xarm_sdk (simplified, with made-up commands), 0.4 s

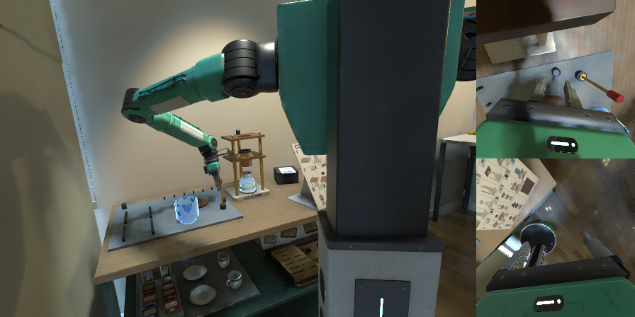R 480 -368 472, 0 0 -100, 0 -100 0, 110. L 484 449 84, -7 -20 -98, -98 -18 10, 36. Base. Camera -578 164 461, 96 17 -22, 16 -98 -7
right.set_servo_cartesian([480.0, -367.7, 471.6, -180.0, 0.1, 0.0])
right.set_gripper_position(850)
left.set_servo_cartesian([484.3, 448.9, 84.1, 174.1, -10.5, -78.8])
left.set_gripper_position(281)
base.move(0.0, 0.0, 0.0)

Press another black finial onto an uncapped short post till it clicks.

right.set_servo_cartesian([479.8, -367.6, 471.7, -180.0, 0.1, 0.0])
left.set_servo_cartesian([484.1, 442.2, 68.9, 174.2, -10.5, -78.7])
